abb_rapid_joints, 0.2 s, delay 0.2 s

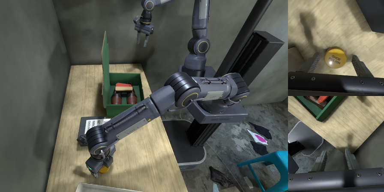R joints -1 11 -3 104 -17 62 -46, 423 -267 1082, 6 8 -99, 77 -64 0, 45. L joints 13 68 -18 42 -2 64 -57, 636 402 850, 1 1 -100, -63 -78 -1, 82. Torso joints 567. Base. Camera 565 637 1515, -16 -69 -71, -99 12 11
T_ROB_R: MoveAbsJ [-0.5,10.6,-3.2,103.7,-16.7,62.2,-45.8], vmax, fine, tool0;
T_ROB_R: g_MoveTo 45.1;
T_ROB_L: MoveAbsJ [13.3,68.4,-18.4,41.7,-2.2,63.5,-57.5], vmax, fine, tool0;
T_ROB_L: g_MoveTo 81.5;
Set_torso [567.4];
Set_base [0.0,0.0,0.0];

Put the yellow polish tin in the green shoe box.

T_ROB_R: MoveAbsJ [-0.5,10.7,-3.2,103.6,-16.7,62.2,-45.8], vmax, fine, tool0;
T_ROB_L: MoveAbsJ [13.4,68.8,-18.4,41.5,-2.2,63.3,-57.5], vmax, fine, tool0;
T_ROB_L: g_MoveTo 42.1;
